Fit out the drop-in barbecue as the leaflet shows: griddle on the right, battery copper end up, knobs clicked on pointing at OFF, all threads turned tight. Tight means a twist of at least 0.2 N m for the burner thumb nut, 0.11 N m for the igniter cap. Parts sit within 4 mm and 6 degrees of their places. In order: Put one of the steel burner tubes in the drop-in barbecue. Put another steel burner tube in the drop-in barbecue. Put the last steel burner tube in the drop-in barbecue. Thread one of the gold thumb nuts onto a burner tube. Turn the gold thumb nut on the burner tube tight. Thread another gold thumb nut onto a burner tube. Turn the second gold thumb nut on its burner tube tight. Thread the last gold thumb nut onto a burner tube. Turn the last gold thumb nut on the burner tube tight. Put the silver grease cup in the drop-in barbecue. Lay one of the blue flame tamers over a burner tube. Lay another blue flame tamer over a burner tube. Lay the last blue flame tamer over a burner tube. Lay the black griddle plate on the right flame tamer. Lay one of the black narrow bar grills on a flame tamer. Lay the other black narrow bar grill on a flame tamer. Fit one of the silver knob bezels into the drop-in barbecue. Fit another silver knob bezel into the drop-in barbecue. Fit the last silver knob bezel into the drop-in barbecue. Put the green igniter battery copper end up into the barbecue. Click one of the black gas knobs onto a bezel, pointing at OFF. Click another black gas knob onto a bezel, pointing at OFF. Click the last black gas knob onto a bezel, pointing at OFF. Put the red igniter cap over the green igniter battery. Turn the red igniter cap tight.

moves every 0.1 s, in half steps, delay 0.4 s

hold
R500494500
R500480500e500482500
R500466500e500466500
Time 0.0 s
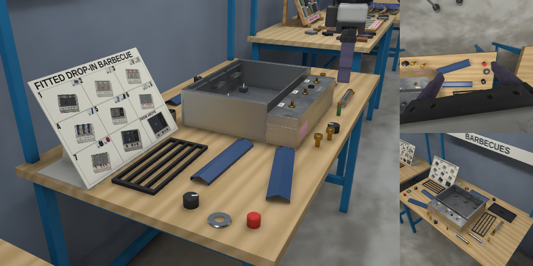C525 R570558437500600500465500407110e626516367

R500462500e500458500
R500472500e500468500
R500486500
hold
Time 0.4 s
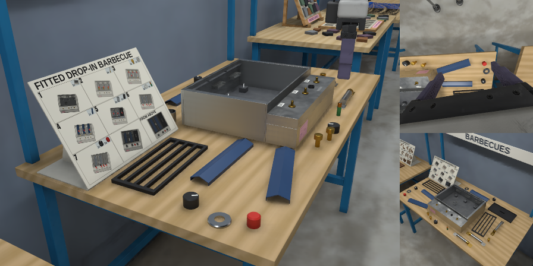C525 R570554437500600500465500406110e626513367

hold
hold
hold
R515520526500490500500
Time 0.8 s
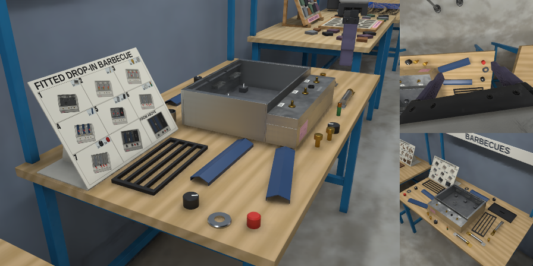C525 R570551437500600500465500407110e626509367

R529540551500480500500
R538556571500472500500
R542562579500468500500
R546566583500468500500e451522529
R548566583502468500500e447528533
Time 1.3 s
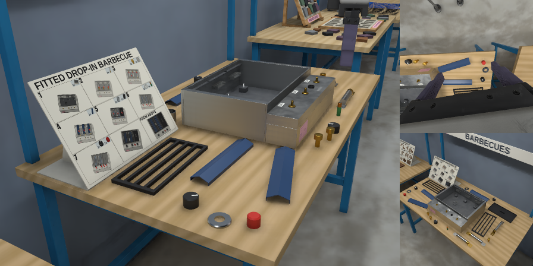C525 R571552438500600500467500406110e625509367

R546566585502466500500e449516539
R546566583502466500500
R548564583500468500500
R548564583500468500500
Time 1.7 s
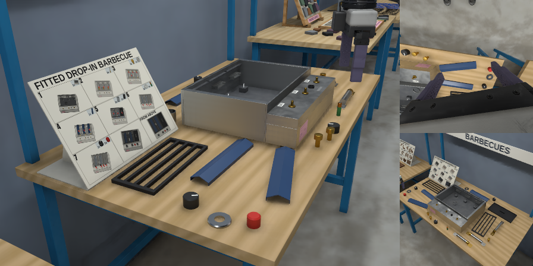C525 R581566456500600499491499400110e615511374

R546566583502466500500
R546564583502466500500
R542558575502470500500
R536548561502476500500
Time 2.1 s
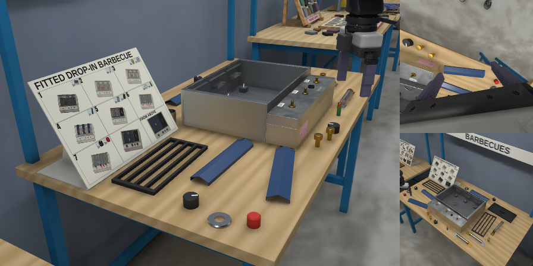C525 R591580474500600499515499401110e604511387

R521528535502486500500
hold
hold
hold
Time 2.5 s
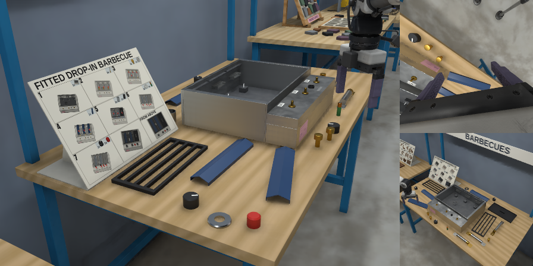C525 R600593490500600500537500407110e594514404

R500500500
B502497499
B505493498
B509488496
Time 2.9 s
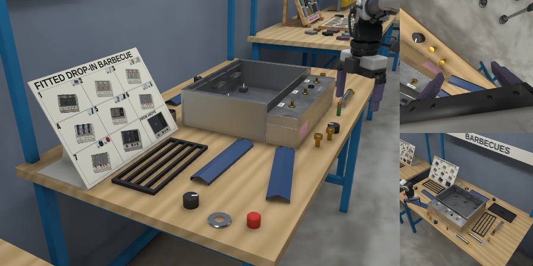C525 R602596493500600500541500409110e593514405

B512482494
B516477493
B519473492
B521469490
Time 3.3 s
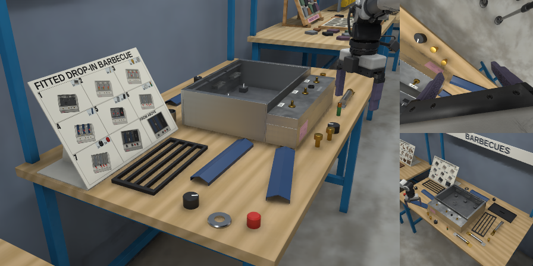C525 R601595496500600500540500409110e592514409

B524465489
B526462488
B528460488
B529458487
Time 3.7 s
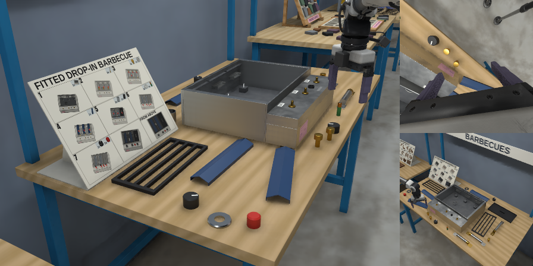C525 R600596512500600500538500408110e589514425

B530456486
B530455486
B530455486
B530456486
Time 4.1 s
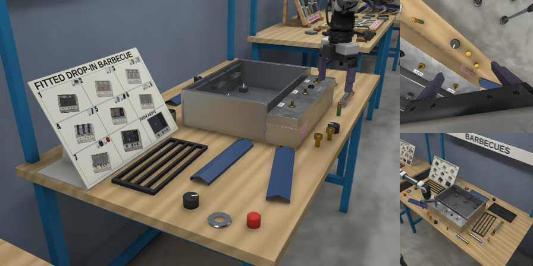C525 R599596537500600500535500406110e584514450

B530457487
B528459487
B526462488
B524465489
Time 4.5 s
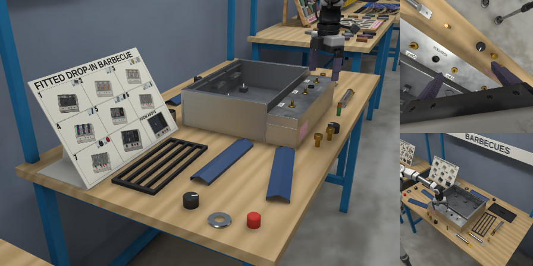C525 R599596565500600500531500405110e581514478

B522468490
B520472491
B517476492
B513481494
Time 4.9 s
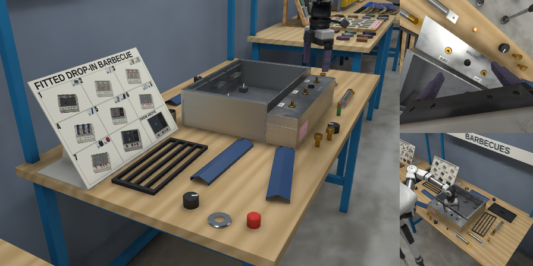C525 R599596588500600500528500404110e578514503

B509486496
B506491498
hold
hold
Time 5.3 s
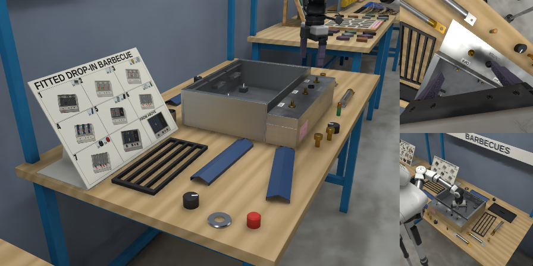C525 R600596604500600500525500403110e577514519

hold
hold
hold
R517502520500492500493
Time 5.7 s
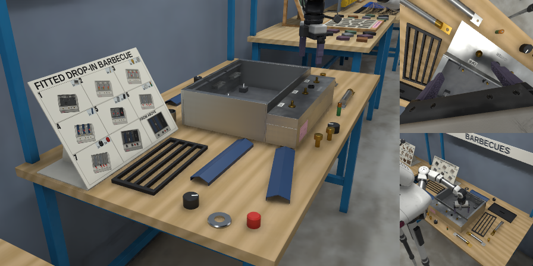C525 R600596607500600500525500403110e577514522

R535502541500482500482
R554504565500472500500
R566506580500464500469
R572506588500462500500
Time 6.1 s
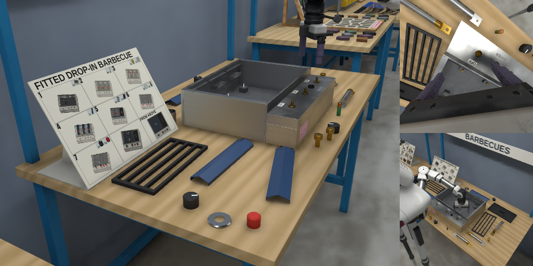C525 R601596607500600500526500403110e577514522

R572506588500462500485
R572512586500462500500
R572522584500462500489
R568538582500464500500
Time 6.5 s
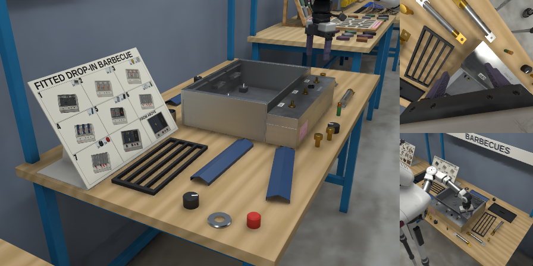C525 R614597624500600500549500413079e576514546

R564550578502466500491
R562558574502466500500
R560560568502468500496
R545556553500476498500
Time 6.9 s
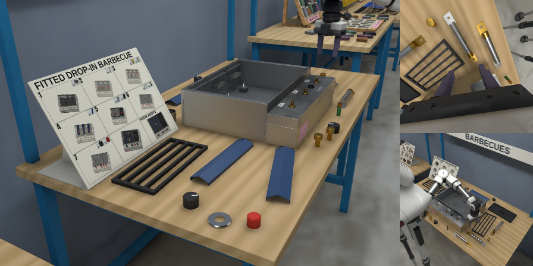C525 R629601642499600499571500429057e581517571

R527548533502486500500
R510530514502494500500
hold
hold
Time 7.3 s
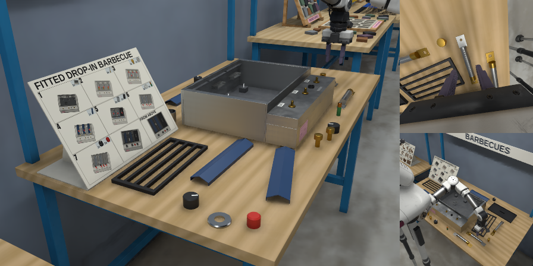C525 R641613656500600499585499447044e588525589

hold
hold
R490514486
R479530471
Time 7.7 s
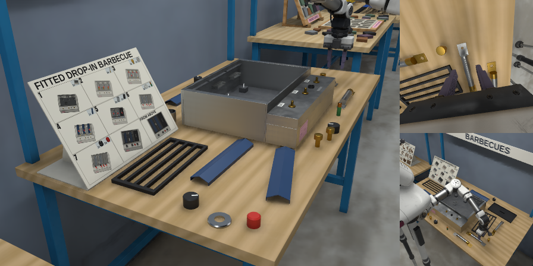C525 R642617658500600500586500449044e589528591

R469548455
R465556451
R475562463
R487564478500498500500
R494554492
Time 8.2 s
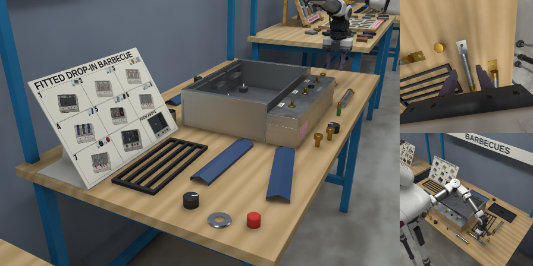C525 R640620655500600500586500449044e588529589

R498540498
R500520500
hold
hold
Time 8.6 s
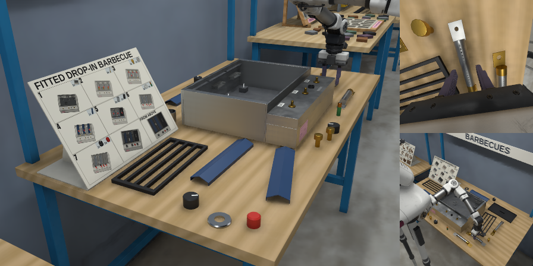C525 R635634647500600500586500450044e584536584

R500500500500500500460
R500500500500500500460
R500500500500500500460
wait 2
R500500500500500500469
hold
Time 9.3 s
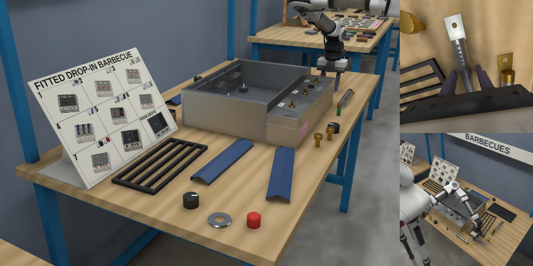C525 R635638647500600500586500450044e584537585

hold
hold
hold
R500472500
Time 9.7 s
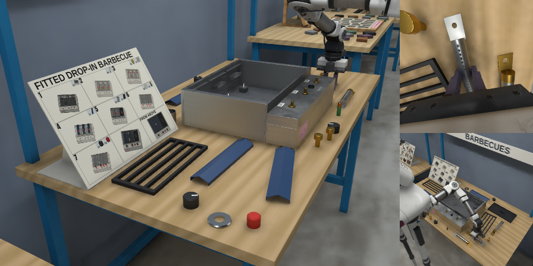C525 R635638647500600500586500450024e584537585

R500440500
R500410500
R498394500
R498386500
R494386498500496500500
R478394493500486500500
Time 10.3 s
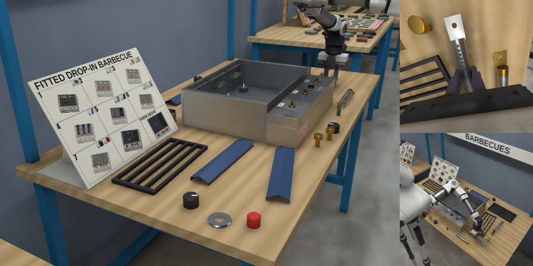C525 R635627647500600500586500450024e584531583

R454406485500472500500
R425434476500454498500
R405460469500442498500e472498419
R395484465498434500500e472514423
